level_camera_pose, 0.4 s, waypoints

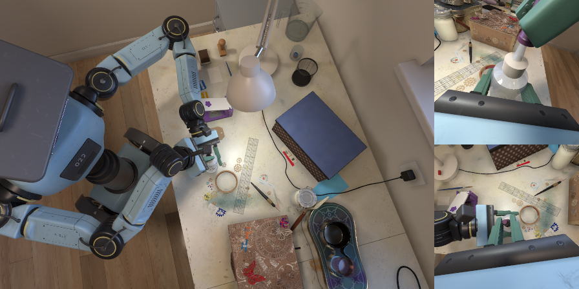R -27 898 217, 51 82 27, 46 0 -89, 16. L -18 1004 203, 33 41 -85, -93 1 -36, 53. Camera 1099, 0 96 27, 100 0 0
R493725304551582527546500411016 L495751301533541415407501464053

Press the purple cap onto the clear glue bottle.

R493730304550582527547500412000 L495752301533542415407501464046
